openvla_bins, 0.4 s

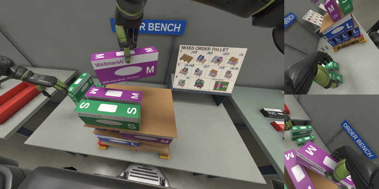R -57 -141 334, -1 67 74, -29 -71 64, 46, tips 15 14 124, 21 75 126, 4 76 125, -13 76 122, -28 84 109. L -490 1 548, 0 68 73, -97 17 -16, 68, tips 15 -6 124, 21 -88 125, 4 -88 125, -13 -88 122, -27 -90 109. Base. Camera 656, 0 -68 -73

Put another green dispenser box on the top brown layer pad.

129 128 128 128 129 127 84 128 128 128 128 128 128 128 128 128 128 128 128 128 128 128 129 128 128 128 128 128 180 128 128 128 128 128 128 128 128 128 128 128 128 128 128 128 122 165 110
